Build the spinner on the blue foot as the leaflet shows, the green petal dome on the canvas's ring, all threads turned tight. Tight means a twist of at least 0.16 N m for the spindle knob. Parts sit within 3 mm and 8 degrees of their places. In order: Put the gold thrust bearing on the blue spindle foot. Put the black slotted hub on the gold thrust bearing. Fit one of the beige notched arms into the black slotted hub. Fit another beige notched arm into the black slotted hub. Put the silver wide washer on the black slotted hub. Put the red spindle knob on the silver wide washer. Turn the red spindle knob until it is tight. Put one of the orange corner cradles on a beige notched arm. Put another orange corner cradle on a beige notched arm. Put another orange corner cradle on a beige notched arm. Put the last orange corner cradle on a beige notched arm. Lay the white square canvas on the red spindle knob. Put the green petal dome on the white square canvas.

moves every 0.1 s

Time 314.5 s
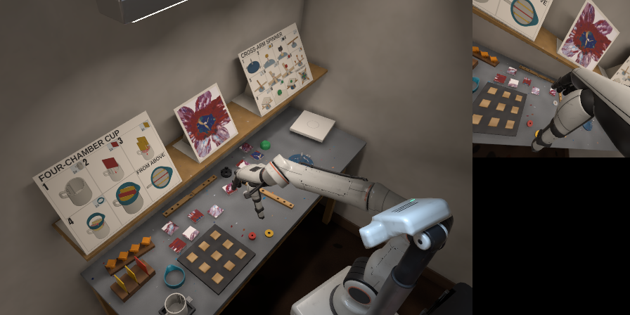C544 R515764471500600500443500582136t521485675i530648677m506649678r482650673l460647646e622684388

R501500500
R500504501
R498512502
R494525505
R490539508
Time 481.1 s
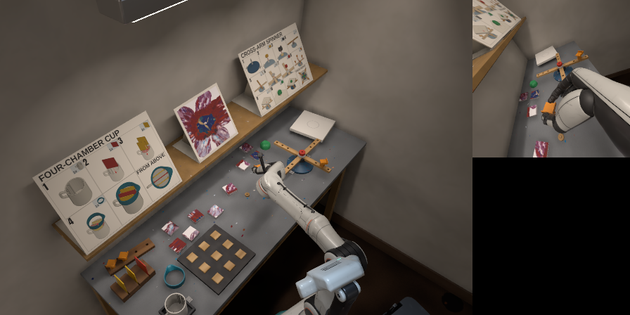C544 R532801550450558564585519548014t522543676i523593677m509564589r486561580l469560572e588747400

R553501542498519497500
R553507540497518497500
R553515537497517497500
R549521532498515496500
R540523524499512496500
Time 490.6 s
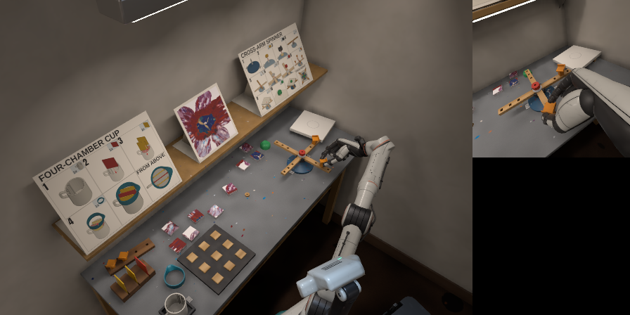C544 R612820580429568483489513598014t522543676i523592677m509564589r486561580l469560572e620784466

R499499498
hold
R499498499
hold
hold
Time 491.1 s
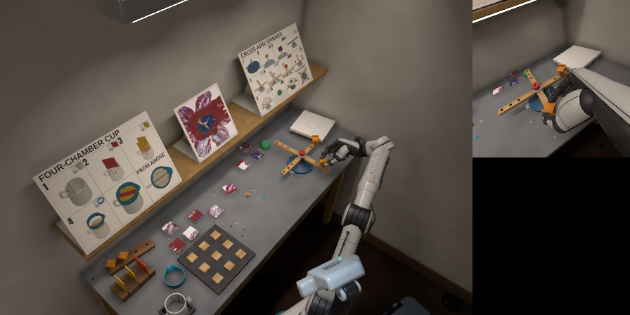C544 R612820580429568483489513598014t522543676i523592677m509564589r486561580l469560572e619784466

Rt501513497i501487497
Rt500505499i500495499
Rt500499500i501500500
Rt500499500i501501500
Rt500498500i500502500
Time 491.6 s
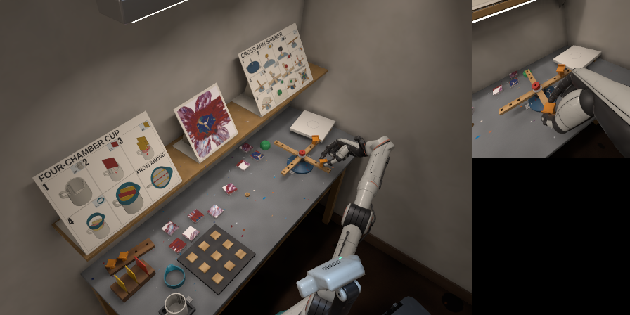C544 R612820580429568483489513598017t522541676i523595678m509564589r486561580l469560572e619784466

Rt500498500i500502500
Rt500496500i500503500
Rt500497500i500502500
Rt500495500m500498506r500499502l500500503
Ri499501500m500497510r500497509l501497507
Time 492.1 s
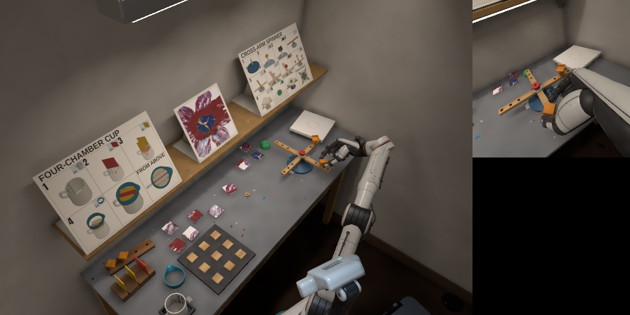C544 R612820580429568483489513598023t521536676i522598678m510563593r486560581l469559574e619784466

Rt500497500m500497511r500499507l500498505
Ri499501500m499500509r500499503l501498507
R499497498i500501500m499500503r500500503l501499506
R499493498m500501503l501498504
R500487499m500501503r500500503l501500502
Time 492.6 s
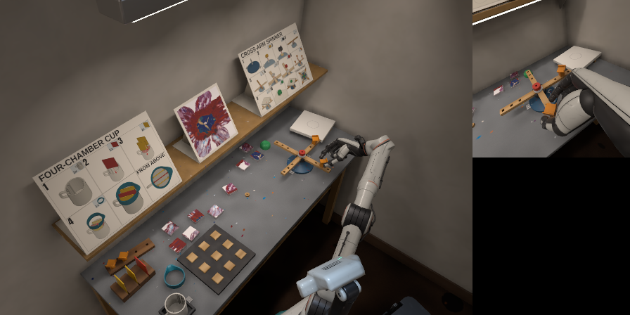C544 R611818580428568483489513598025t521534676i522599678m509561603r486559590l470555583e619784466

R499477504501504498500r500500503l501500501
R495469507501508495500
R488469505501510493500r500499502
R481478499501509493500i499500500r500499502
R471488489502506493500
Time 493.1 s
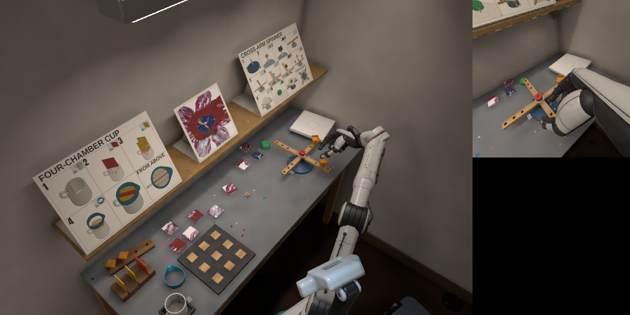C544 R606806582433574493504513599025t521534676i522600678m509562605r486558593l470556584e613775460

R463494480502503493500
R455497473503501493500
R450498470503501492500
R444498467503501492500
R442498465503501491500
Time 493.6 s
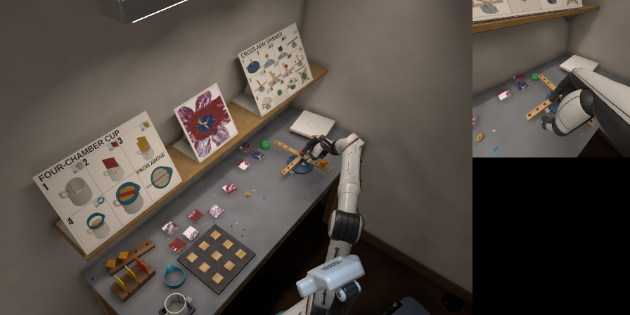C544 R580806567443582500508506599025t521534676i521600678m509562605r486557594l470556584e596755436

R442499465503501491500
R440498465503500491500
R440499465502500491500
R441499465502501491500
R441499465503501492500
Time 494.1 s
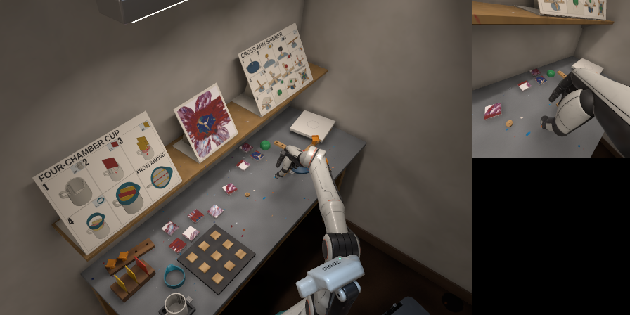C544 R551806550457590506511499599025t521534676i521600678m509562605r486557594l470556584e587748410

R441498466503500492500
R441499466502500492500
R440499465502501492500
R438500464502500493500
R434501462502500495500
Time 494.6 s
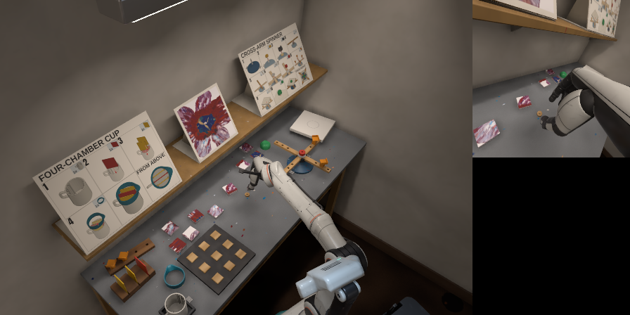C544 R519806531471595512512491599025t521534676i521600678m509562605r486557594l470556584e588747399

R431504461501499499500
R431505461500498503500
R435506462498498507500
R437507463497497511500
R440508466496496513500
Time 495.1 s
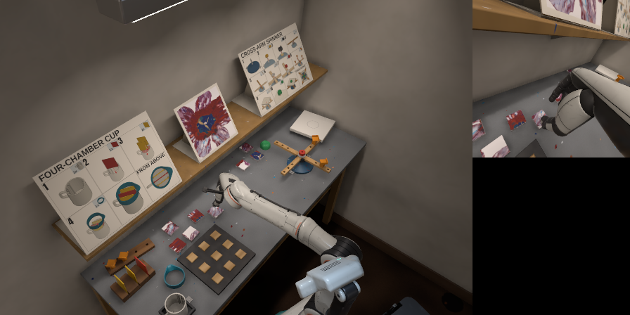C544 R479809507463592512510491599025t521534676i521600678m509562605r486557594l470556584e586747403

R444508468496496514500
R446508469496496514500
R447508469496496515500
R446508470496497515500
R446508470497497514500
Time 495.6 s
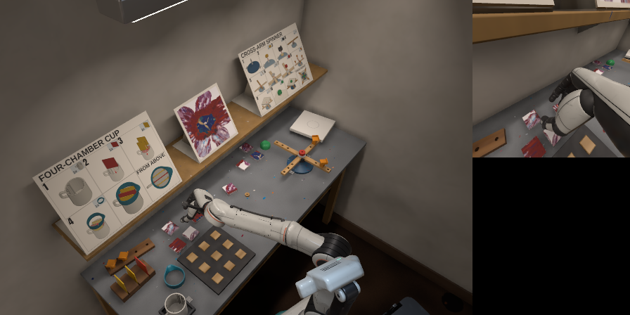C544 R447813489441581504506499600025t521534676i521600678m509562605r486557594l470556584e579748406

R446509470497496514500
R445509469497496515500
R447508470497497515500
R446508470496497515500
R446508471496497514500
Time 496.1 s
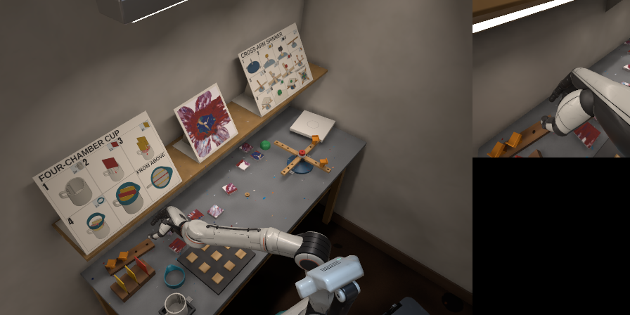C544 R419816472425566497500504600025t521534676i521600678m509562605r486557594l470556584e565750409

R446508471497497514500
R451509472498498511500
R458510475498499506500
R467511479499501499500
R478513484500503491500
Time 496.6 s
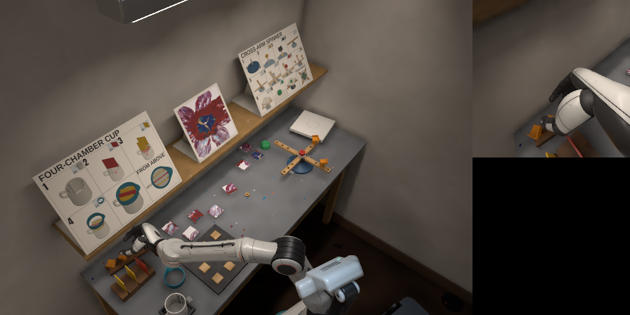C544 R393822456417556492496508600025t521534676i521600678m509562605r486557594l470556584e547757409

R487513487500504487500
R495511491500503487500
R499507495500501491500
R501502499500500496500
hold
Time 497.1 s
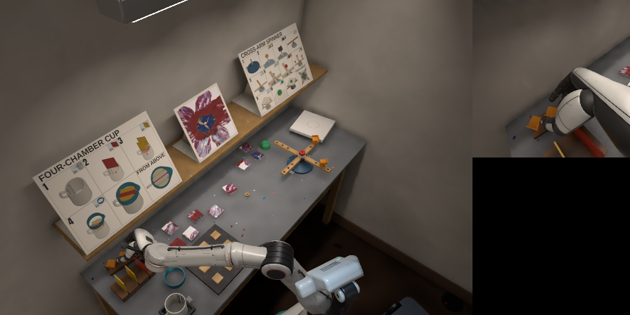C544 R390828452429570496502508600025t521534676i521600678m509562605r486557594l470556584e539762408

hold
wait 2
R502498500
R503498501
hold
hold
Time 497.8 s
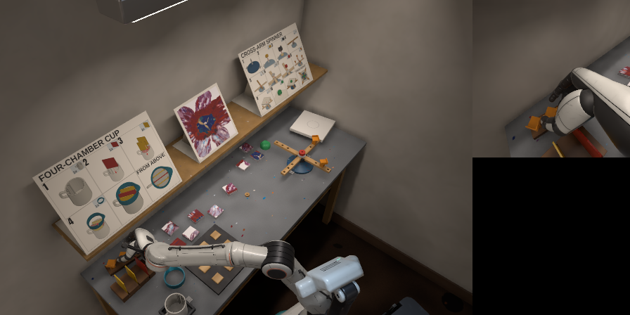C544 R390828452429570496502508600025t521534676i521600678m509562605r486557594l470556584e539762408

R502499500
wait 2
R502501499
R503504498
R502507498
R501508499
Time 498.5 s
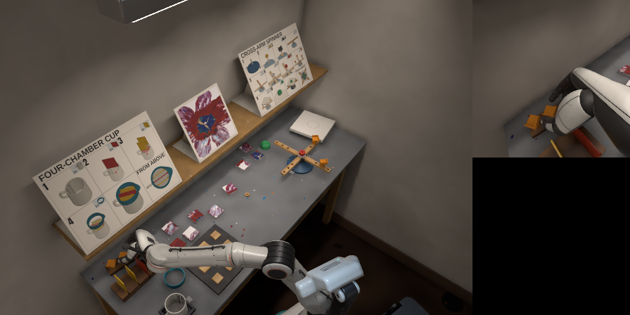C544 R391829452429570496502508600025t521534676i521600678m509562605r486557594l470556584e540761408

R501509499
R502506499
R502502500
hold
hold
hold
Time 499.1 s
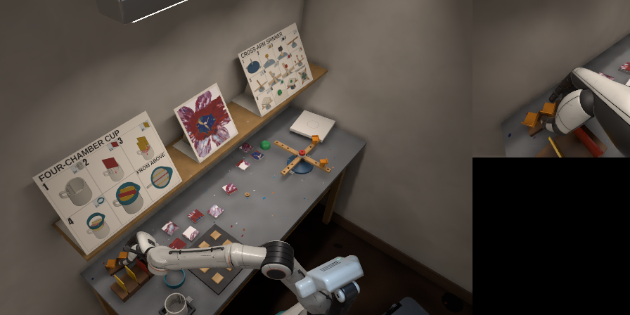C544 R391833452429570496502508600025t521534676i521600678m509562605r486557594l470556584e539762408

Rt500504500i500496500
hold
Ri500496500
Rt500503500i500496500
Ri500496500
Rt500503500i500496500
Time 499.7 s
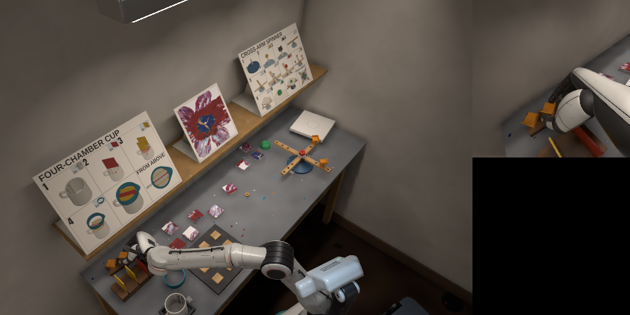C544 R391833452429570496502508600018t522539676i522594678m509562605r486557594l470556584e539762408

Rt500503500i500496500
Rt500503500i500495500
Rt500504499i500495498m500500499r500500499
Rt500511497i501488496m500500496r500500496l500500497
Rt501518495i502483495m500500495l501500496
Rm500500495r500500496
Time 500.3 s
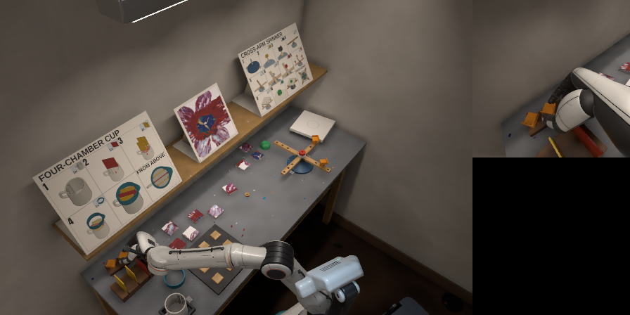C544 R391833452429570496502508600014t521541676i522591677m509562602r486557590l470556582e539762408

Ri503483495m500500496r500500496l501501496
Rm500500496r499500496
Rm500500496r499501496l500501497
Rm500500496r500501496l500501497
Rm500500496r500501496l500501497
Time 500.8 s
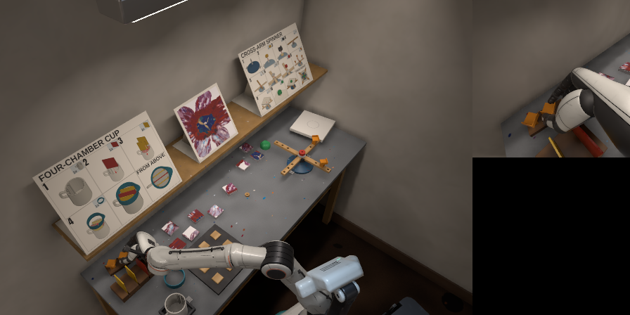C544 R391833452429570496502508600014t521541676i522591678m509562595r486558584l470557576e539762408

R501498500t502517495m500500496r500501496l500501497
R501495500m500501496l500501497
R501491500r499502498l500501498
R501488500
R503484500502499501500
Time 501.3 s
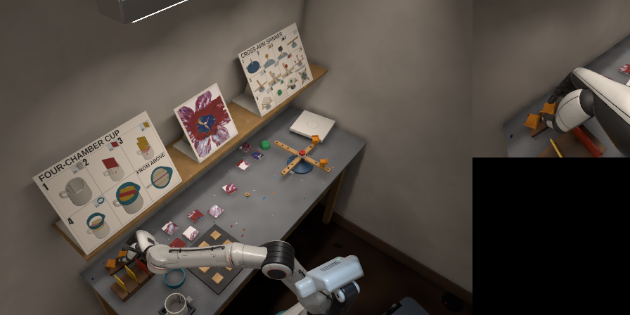C544 R391830452429570496502508600014t522542676i522591678m509563590r486560580l469559572e539761408

R506477501505497505500m500501499r500502499
R513470503507495509500
R521468507507496510500
R529473511505499507500
R537484515502504502500
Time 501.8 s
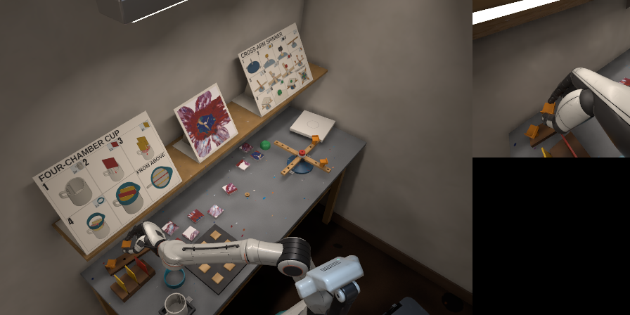C544 R399815455421561499496497600014t522542676i522591678m509564589r486561579l469559572e553754407

R545491520499509498500
R554492525497512495500
R559492528497514494500
R562492529497514494500
R562492529496514494500
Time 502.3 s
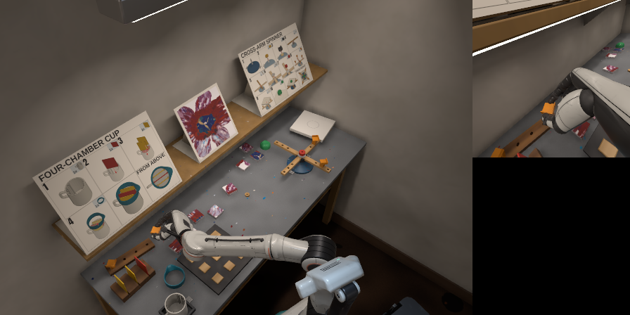C544 R425811468425565512515499599014t522542676i522591678m509564589r486561579l469559572e571749405

R561492528496514494500
R560493528497515494500
R560493529497515494500
R560492529497514493500
R561492529496514493500
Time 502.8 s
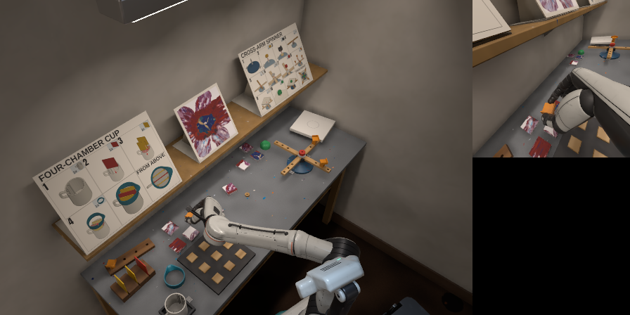C544 R458808485436572525540503592014t522542676i522591678m509564589r486561579l469559572e587747402

R560493528496515494500
R559493528497515494500
R555493527497513494500
R547494525498512495500
R540495524499511497500
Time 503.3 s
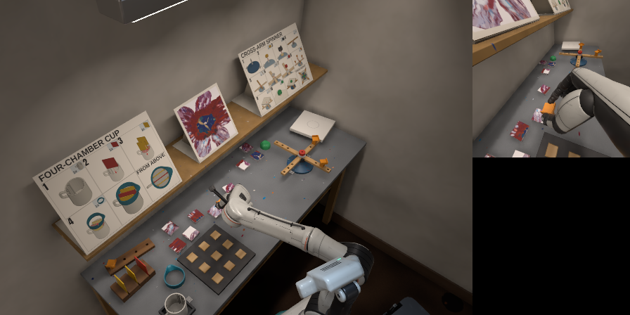C544 R489804500450580534560503580014t522542676i522591678m509564589r486561579l469559572e594748397

R536496525500510498500
R536496529501510500500
R539496536502512501500
R543496541502513502500
R546496545502514502500
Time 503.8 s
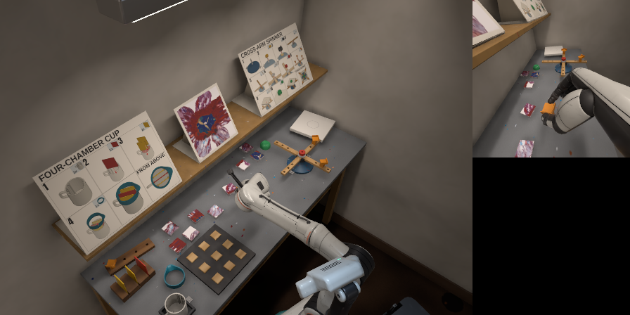C544 R510802518457579544575503567014t522542676i522591678m509564589r486561579l469559572e593748396

R548496546503515502500
R549496547503515502500
R548496546503515503500
R548496547504515503500
R548497547504515502500
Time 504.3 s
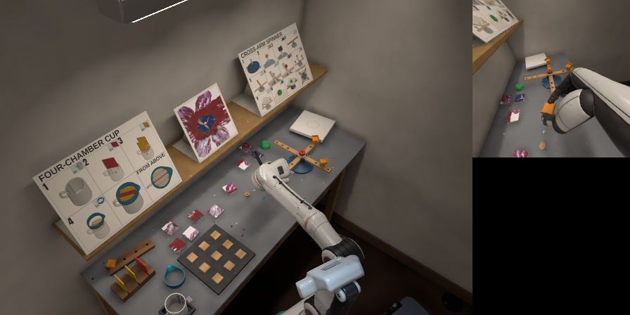C544 R539799547466574558590506544014t522542676i522591678m509564589r486561579l469559572e586747403

R548499547503515502500
R545504543503515502500
R541515538503515501500
R535525531503515500500
R525532522502512500500
